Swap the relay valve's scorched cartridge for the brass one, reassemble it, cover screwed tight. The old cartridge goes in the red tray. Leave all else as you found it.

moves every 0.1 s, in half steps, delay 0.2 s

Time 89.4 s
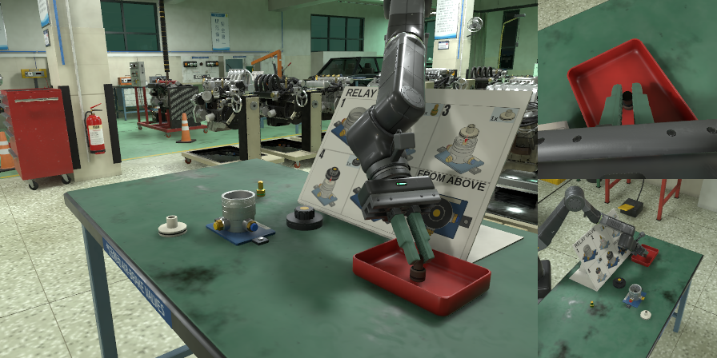C515 R554569388514568428402500481012e576464491

R500498500
hold
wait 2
R501472503
R498448506500502500500
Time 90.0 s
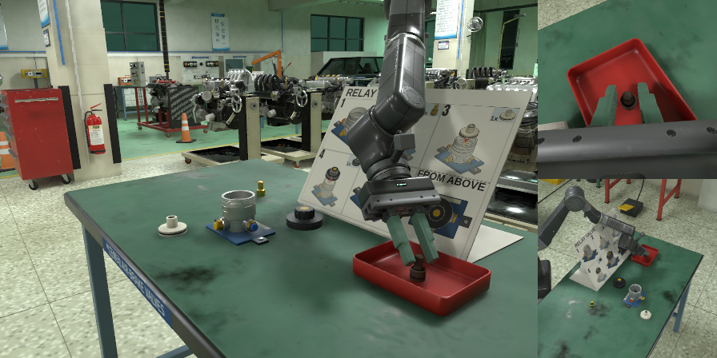C515 R554570388514568428402500481026e576464491

R487440527500508500500
R474446551500512500504
R460452574500516500500
R453458586500518500500
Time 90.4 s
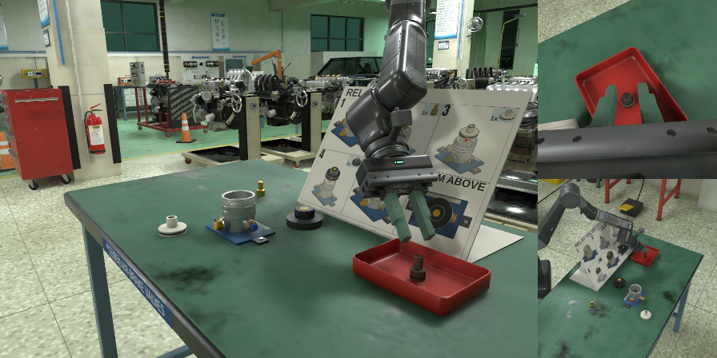C515 R552560392511568428401500484026e578459496

R448466595500520500500
R449470597500520500500
R448474599500520500500
R448478599500520500500
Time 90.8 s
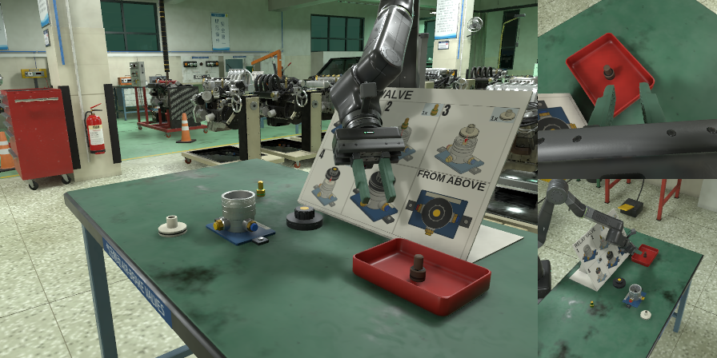C515 R541552411501568426400500498030e579450511

R446482599500520500500
R446484601502520501500
R446486601502520501500
R448488601500520500500
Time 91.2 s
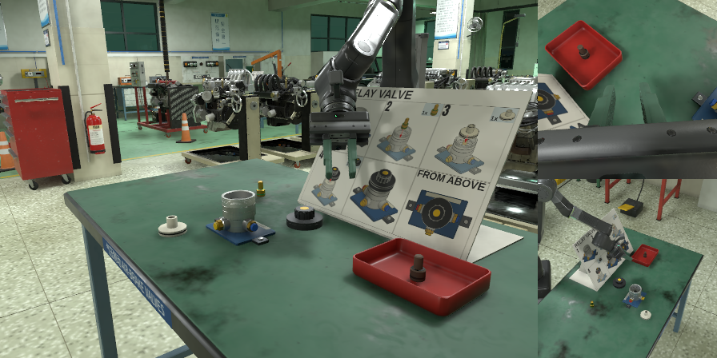C515 R530547432490567427401500513030e580444526

R448492601500520500500
R446494601502518501500
R446498601502518501500
R445502602500520500500
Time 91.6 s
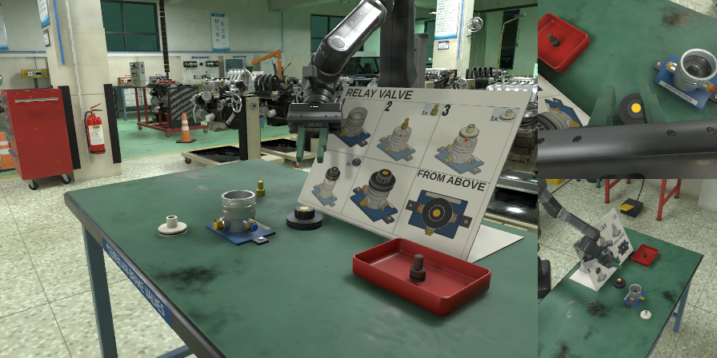C515 R518545454480567429404501528030e582440538

R447506603500520500500
R448510601502520501500
R448518599502520501500
R450528595500520500500
